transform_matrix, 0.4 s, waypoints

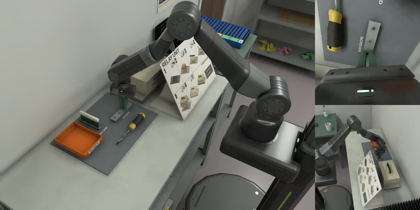R 651 125 34, -3 6 -100, 95 31 -1, 8. Base. Camera 74 901 934, 34 -66 -68, -87 -50 5
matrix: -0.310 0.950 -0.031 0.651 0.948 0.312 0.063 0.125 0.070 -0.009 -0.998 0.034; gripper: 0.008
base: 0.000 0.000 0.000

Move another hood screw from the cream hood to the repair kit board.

matrix: -0.304 0.952 -0.026 0.651 0.950 0.305 0.065 0.125 0.070 -0.005 -0.998 0.034; gripper: 0.019
base: 0.000 0.000 0.001
